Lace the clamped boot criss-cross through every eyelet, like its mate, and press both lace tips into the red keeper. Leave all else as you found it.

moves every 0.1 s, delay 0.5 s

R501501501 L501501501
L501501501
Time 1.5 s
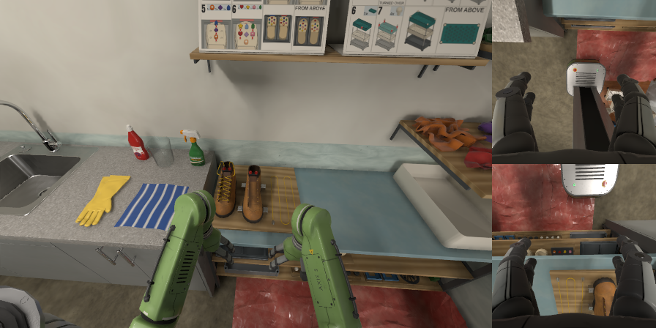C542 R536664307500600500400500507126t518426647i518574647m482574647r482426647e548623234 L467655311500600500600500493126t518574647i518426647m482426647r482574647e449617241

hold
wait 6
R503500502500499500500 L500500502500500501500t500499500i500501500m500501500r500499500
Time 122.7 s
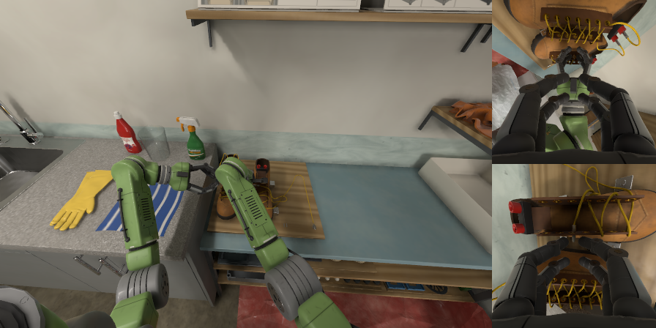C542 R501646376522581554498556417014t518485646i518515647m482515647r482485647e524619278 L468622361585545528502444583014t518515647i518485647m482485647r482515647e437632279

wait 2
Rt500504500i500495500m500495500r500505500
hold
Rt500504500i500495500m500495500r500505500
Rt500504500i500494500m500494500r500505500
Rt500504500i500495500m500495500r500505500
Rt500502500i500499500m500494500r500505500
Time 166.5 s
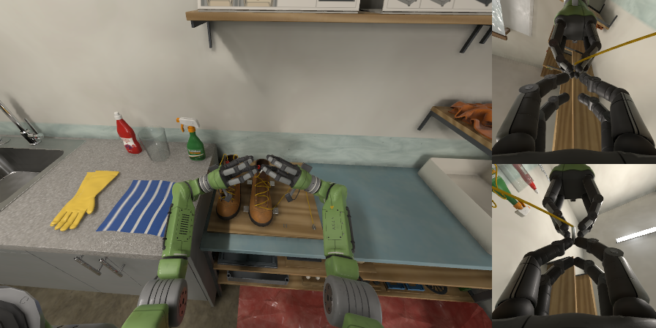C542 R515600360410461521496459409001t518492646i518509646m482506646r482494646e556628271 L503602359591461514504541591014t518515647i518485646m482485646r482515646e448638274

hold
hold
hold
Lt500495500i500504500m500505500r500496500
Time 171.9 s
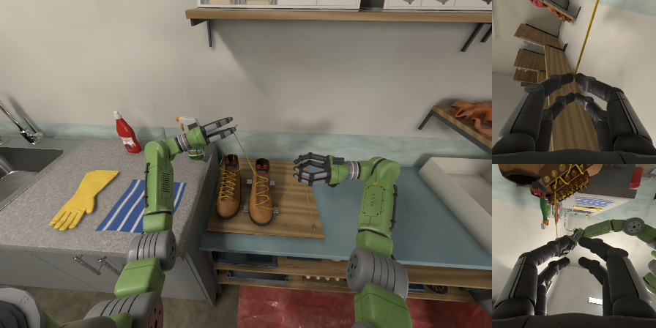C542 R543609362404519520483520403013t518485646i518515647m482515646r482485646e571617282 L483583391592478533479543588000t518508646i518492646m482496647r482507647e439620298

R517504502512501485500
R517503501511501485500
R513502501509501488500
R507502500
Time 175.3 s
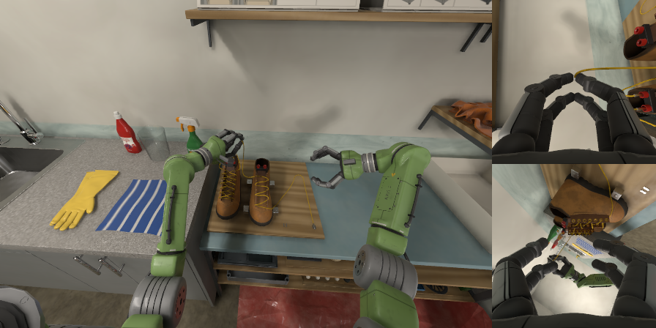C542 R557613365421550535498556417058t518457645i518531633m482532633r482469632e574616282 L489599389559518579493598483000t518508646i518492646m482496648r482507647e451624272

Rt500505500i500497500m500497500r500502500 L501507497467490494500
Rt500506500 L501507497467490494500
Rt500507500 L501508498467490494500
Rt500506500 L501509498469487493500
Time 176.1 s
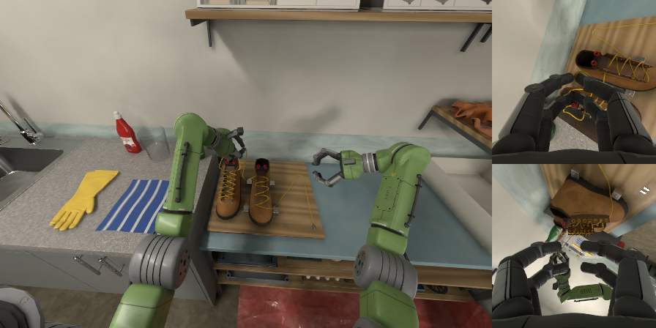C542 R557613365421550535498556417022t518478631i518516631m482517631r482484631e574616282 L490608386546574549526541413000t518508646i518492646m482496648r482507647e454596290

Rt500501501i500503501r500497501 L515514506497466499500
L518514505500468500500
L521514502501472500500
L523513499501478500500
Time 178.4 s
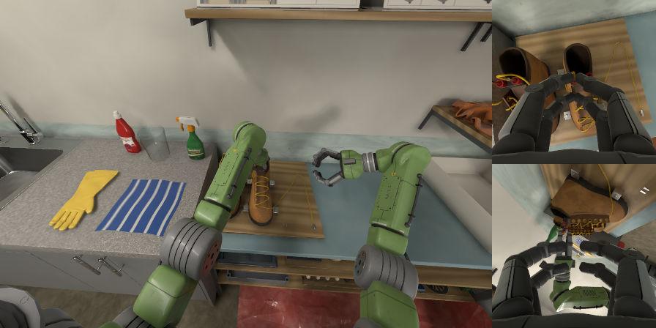C542 R557613365421550535498556417016t518484631i518516631m482515631r482484631e574615282 L509627388516585550596500470000t518508646i518492646m482496648r482507647e470596288

L502501500492500502500
L502499500489500503500e505485518
L501497500488500504500e506485521
L501498500488500504500e506485521
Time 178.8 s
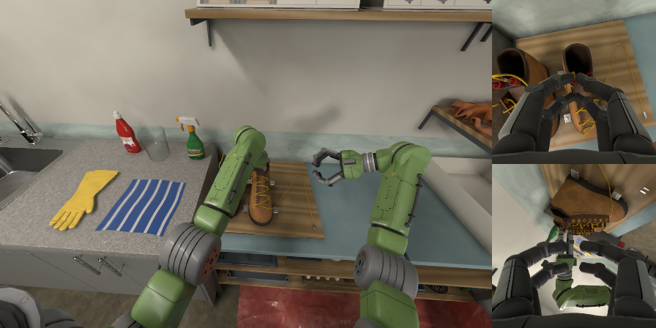C542 R557613365421550535498556417016t518484631i518516631m482515631r482484631e574615282 L509630388516584552595500470000t518508646i518492646m482496648r482507647e470598288

L501498500489500503500e505484521
L501498499489500503500e505484519
L501498499493500502500
hold
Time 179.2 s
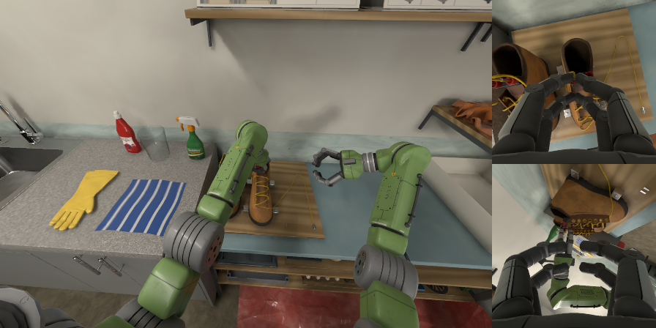C542 R557612365421550535498556417016t518484631i518516631m482515631r482484631e574615282 L509630388513591540595500470000t518508646i518492646m482496648r482507647e473591295

hold
hold
hold
Re498499501 L501502499t500486493i500521489m500525485r500475486e498506501
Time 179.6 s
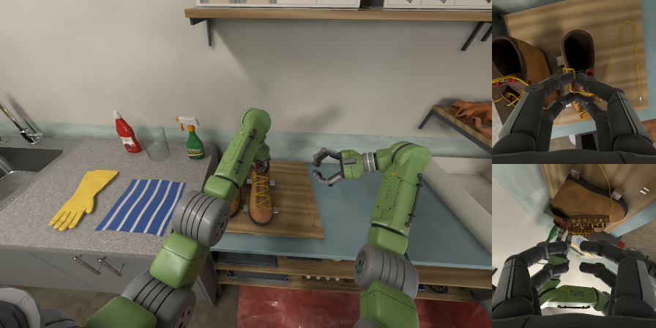C542 R557612365421550535498556417016t518484631i518516631m482515631r482484631e574615282 L509629388508597525595500470000t518508646i518492646m482496648r482507647e475585303

Re498498501 L501504499t500478488i500531481m500535476r500465477e499509501
Re498498501 L501505499t500477487i500532479m500536474r500464475e499510501
Re498498501 L501506498e498509501
L501508498500499501500
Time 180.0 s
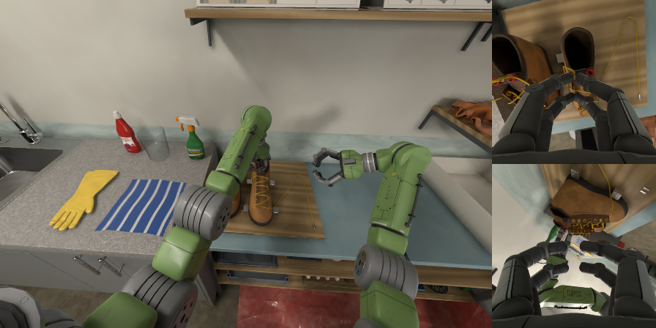C542 R557612365421550535498556417016t518484631i518516631m482515631r482484631e574615282 L509629388508597524595500470000t518508646i518492646m482496648r482507647e476585303

L501509499
L501511499
L500512499
hold
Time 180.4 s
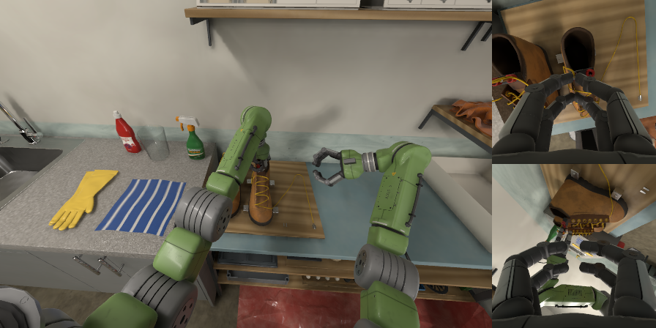C542 R557612365421550535498556417016t518484631i518516631m482515631r482484631e574614282 L509629388508597525595500470000t518507646i518492646m482496647r482506647e476588303

hold
hold
hold
L501506499t500484492i500524487m500529482r500472483
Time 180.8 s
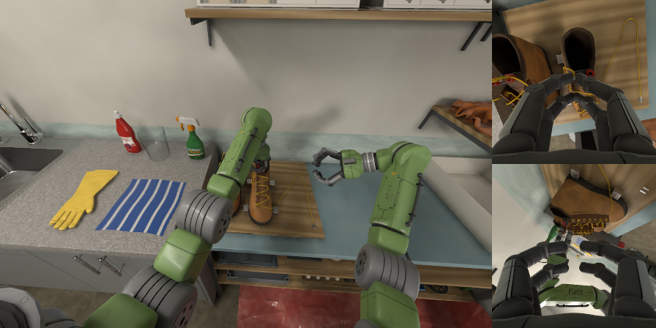C542 R557612365421550535498556417016t518484631i518516631m482515631r482484631e574614282 L509630388507596526596501471000t519507645i518493645m482496647r482506647e476589303

L501503499t500488494i500518491m500523487r500478488
L501501499t500491496i500514494m500519490r500482491
L501499499t500493497i500511495m500515492r500485493
L501498498t500495498i500509497m500513494r500487494
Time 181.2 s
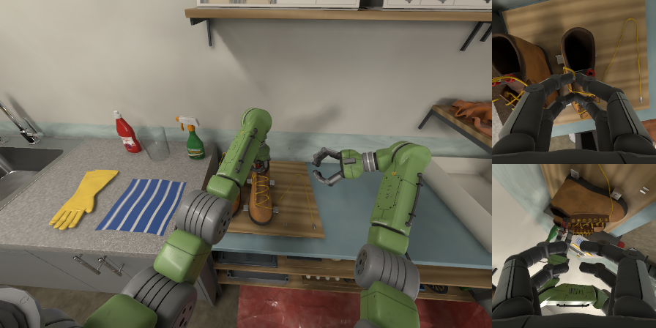C542 R557612365421550535498556417016t518484631i518516631m482515631r482484631e574614282 L509630388508596527596501470000t519507645i518493645m482496647r482506647e476589303

Lt500496498i500507497m500511495r500489495
L501499499t500496499i500506498m500510496r500490496
Lt500497499i500505498m500509496r500491496
L501499499r500492497
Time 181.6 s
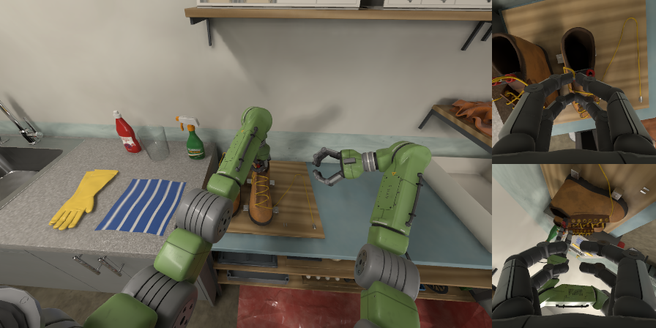C542 R557612365421550535498556417016t518484631i518516631m482515631r482484631e574614282 L509629388507596525596501470000t519508646i518492646m482496647r482506647e476588303

Lt500497499i500504499m500508497
Lr500493497
hold
R502502498499502499500 Lm500508497
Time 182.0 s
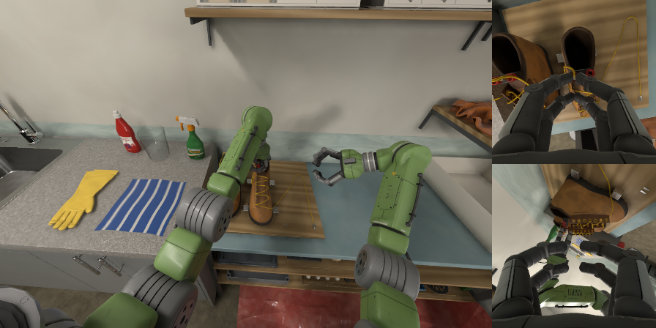C542 R557612365421550535498556417016t518484631i518516631m482515631r482484631e574614281 L509629388507597525596501470002t519509646i518491646m482495648r482507648e476587303

R503508496494509499500 Lt500499499i500502499m500503497r500496498
R505514493488518498500 L501498499t500503499i500497499m500496498r500503498
R507519491484524497500 L500491497t500505500i500494500m500491499r500507499
R507521491482527497500 L499483494501501499500t500505500m500491499r500507499
R507522491481528497500 L497479491502506498500m500493500
R507522491481528497500 L493478489503513497500r500503500
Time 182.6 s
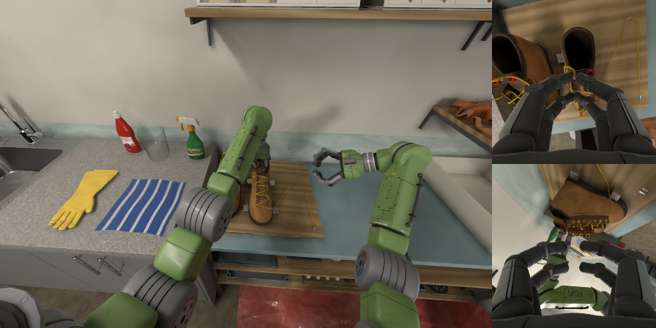C542 R557614364423552538494552415016t518484631i518516631m482515631r482484631e573615280 L509629388507597525596501470002t519509647i518491647m482495648r482507648e476587303

R507523491481527497500 L488480489506522494500
R507523492481527497500 L484485489508530492500
R507523493481528496500 L482487488508534491500
R507522493481528496500 L483487488509534491500
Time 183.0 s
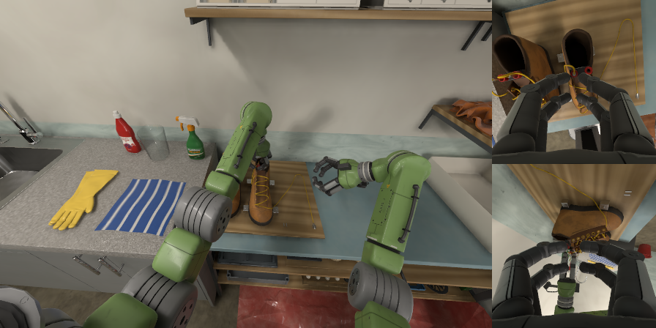C542 R560622361442566548462531413016t518484631i518516631m482515631r482484631e567621272 L508623386509596526594500467013t519515646i518486647m482486646r482514646e475586302

R508522493481528497500 L484489488510534492500
R508523493481528497500 L484491488511534493500
R508523493481528496500 L485494487513534494500
R507524493481527496500 L486496487515533496500
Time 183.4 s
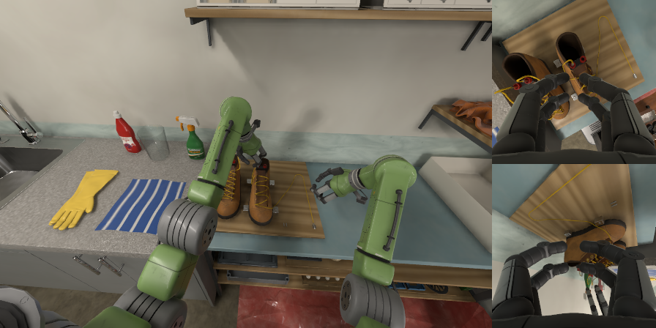C542 R564633358466582546429510430016t518484631i518516631m482515631r482484631e561622268 L502615382530591528574496433014t519515646i518485647m482485647r482515646e465591297

R507527494481527497500 L487500487518532497500
R506531495482527497500 L488503486520531498500
R504533497486522497500 L489505486521530498500
R503533498489516498500 L489505486522529498500
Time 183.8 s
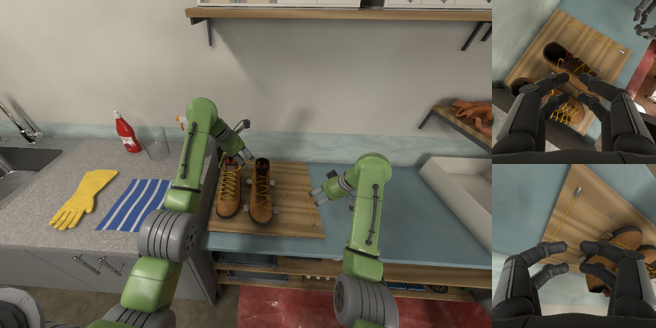C542 R567643355486594531407498464016t518484631i518516631m482516631r482484631e558619270 L496611376552582523533505406014t519515646i518485647m482485647r482515646e456594294

R501530499492512499500 L489505486522529498500
R501524499495509499500 L489506486522529499500
R501514499497505499500 L489506486522529499500
R501506499 L490505486522529499500
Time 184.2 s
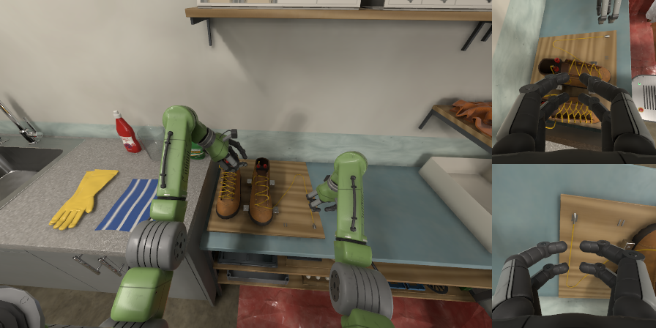C542 R570655353498600509400498501016t518484631i518516631m482516631r482484631e557616275 L490611371564574519490532406014t519515646i518485647m482485647r482515646e450600291

L490505487522529498500
L490505487522528498500
L490506487523527500500
L491506487525526501500
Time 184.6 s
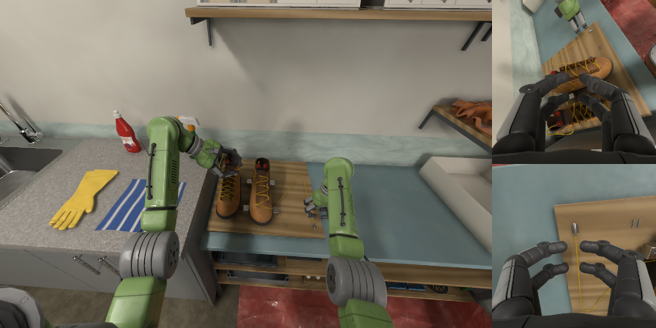C542 R570665352500600499401500515016t518484631i518516631m482516631r482484631e556617278 L485613365573567513456561433014t519515646i518485647m482485647r482515646e446606288

R501500499 L492506488527525502500
Re497505500 L493508488528523502500
L493509489529520503500
L494509490530519503500
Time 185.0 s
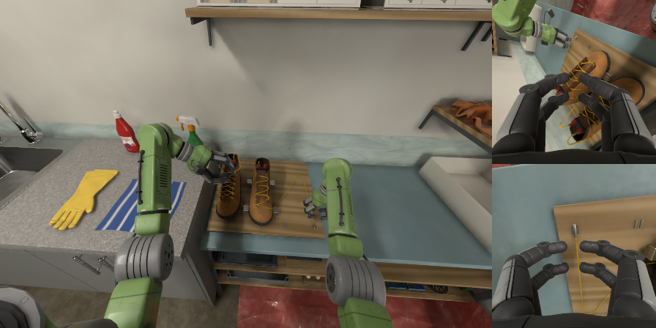C542 R570666352500600499401500515016t518484631i518516631m482516631r482484631e556617278 L481615360578563503439577479014t519515646i518485647m482485647r482515646e443608288

L495510490531518504500
L495511490532517504500
L495511490532516503500
L495511490532517503500
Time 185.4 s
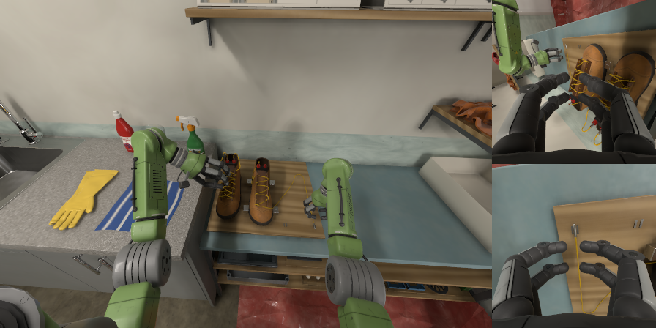C542 R570666352500600499401500515016t518484631i518516631m482516631r482484631e556618278 L477618355577563504439572533014t519515646i518485647m482485647r482515646e441613285

L494511490531517503500
L494510491531517503500
L495511491532517503500
L495511491532517503500
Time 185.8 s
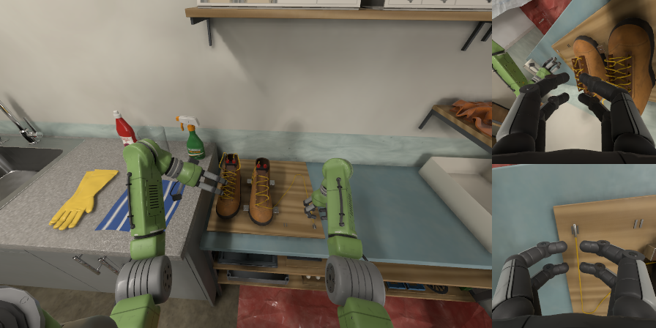C542 R570666352500600499401500515016t518484631i518516631m482516631r482484631e556618278 L474622352577563514450543575014t519515646i518485647m482485647r482515646e441624279

L494511490532517504500
L494511490532516504500
L495510492530515503500
L496509493526514502500
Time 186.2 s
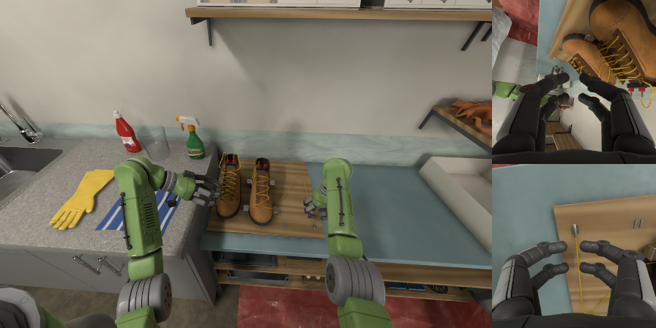C542 R570666352500600499401500515016t518484631i518516631m482516631r482484631e556618279 L471626348579557523471501596014t519515646i518485647m482485647r482515646e440633272

L498505495516509501500
hold
hold
hold
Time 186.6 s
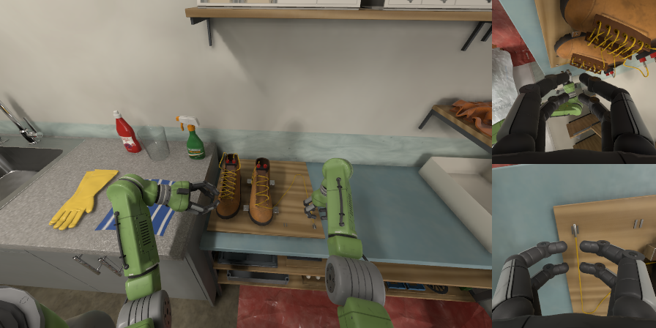C542 R570665352500600499401500515016t518484631i518516631m482516631r482484631e556618279 L468630345583548529494456590014t519515646i518485647m482485647r482515646e440640265

hold
R501505489501499500500
R503510479501498500500
R504513471500497500500
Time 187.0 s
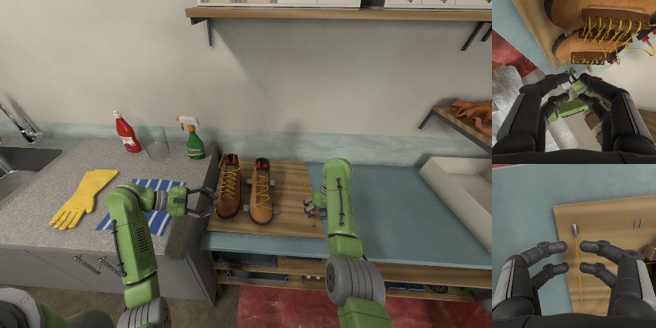C542 R570666352500600499401500515016t518484631i518516631m482516631r482484631e556618279 L467632344585545529501444583014t519515646i518485647m482485647r482515646e440642263

R504514469500496500500
R504515471500496500500
R503516475500497500500
R502517485
R502516495
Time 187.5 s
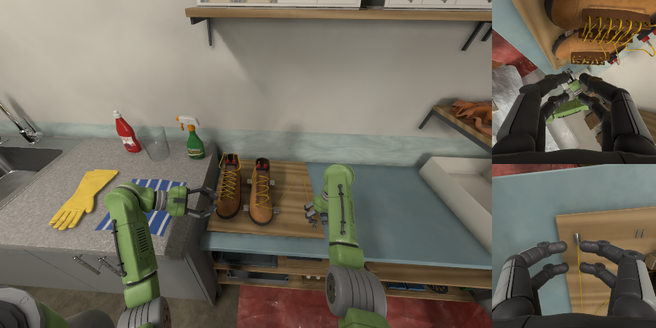C542 R571669344500600500401500511016t518484631i518516631m482516631r482484631e556622271 L467631344585545529502444583014t519515646i518485647m482485647r482515646e440641264

R502511502
R501507505
R501503506
R501501505
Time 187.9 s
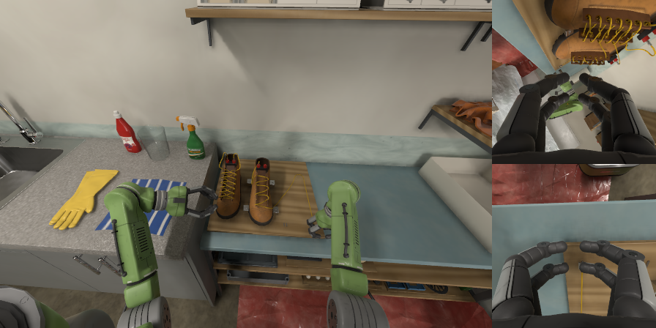C542 R571675336500600501400500508016t518484631i518516631m482516631r482484631e554627262 L467632344585545529501444583014t519515646i518485647m482485647r482515646e440641264

R501496503
R501492502
R498492507
R495495513
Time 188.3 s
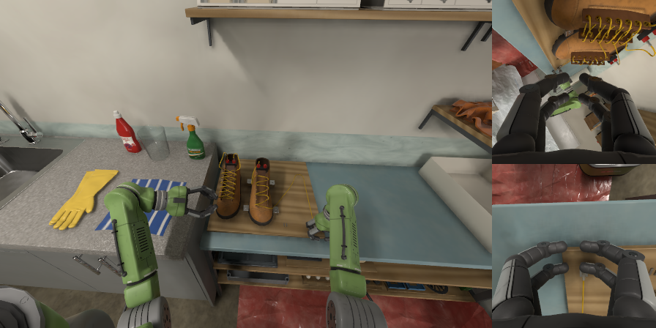C542 R572678337500600500400500508016t518484631i518516631m482515631r482484631e555628263 L467632344585545529501444583014t519515646i518485647m482485647r482515646e440641264

R493498517e498498516 Le498499501
R492500516
R496500510
R499500503 L501500499
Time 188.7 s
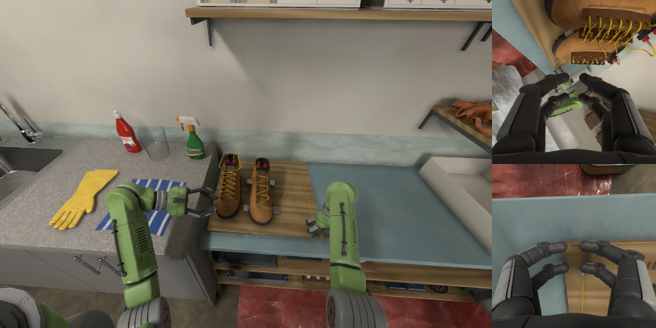C542 R571676340500600500400500508016t518484631i518516631m482515631r482484631e555626265 L467631344585545529501444583014t519515646i518485647m482485647r482515646e440641264

hold
hold
hold
hold
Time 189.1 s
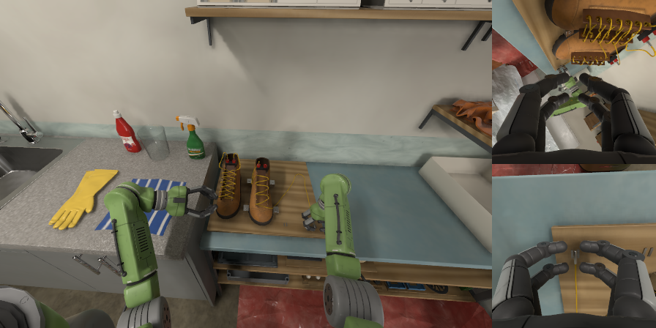C542 R569675346500600500400500508016t518484631i518516631m482515631r482484631e555625271 L467631344585545529501444583014t519515646i518485647m482485647r482515646e440641263

hold
R501500499
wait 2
R501504499500499501500
R501508499
